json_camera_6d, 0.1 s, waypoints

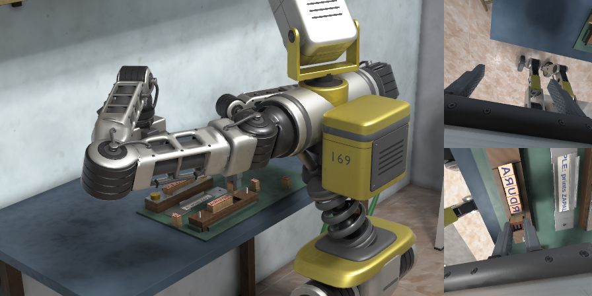R 29 90 1955, 3 93 38, -74 -23 63, 20. L -167 61 1551, 3 93 37, 68 -29 68, 110. Base. Camera 895, -3 -93 -37
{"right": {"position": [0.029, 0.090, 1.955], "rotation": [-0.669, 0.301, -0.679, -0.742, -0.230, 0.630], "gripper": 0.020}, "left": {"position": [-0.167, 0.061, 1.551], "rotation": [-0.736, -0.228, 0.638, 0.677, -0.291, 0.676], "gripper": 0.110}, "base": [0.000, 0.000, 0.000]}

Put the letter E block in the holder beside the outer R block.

{"right": {"position": [0.029, 0.095, 1.957], "rotation": [-0.674, 0.298, -0.676, -0.738, -0.230, 0.635], "gripper": 0.000}, "left": {"position": [-0.167, 0.060, 1.551], "rotation": [-0.736, -0.228, 0.638, 0.676, -0.291, 0.676], "gripper": 0.110}, "base": [0.000, 0.000, 0.000]}
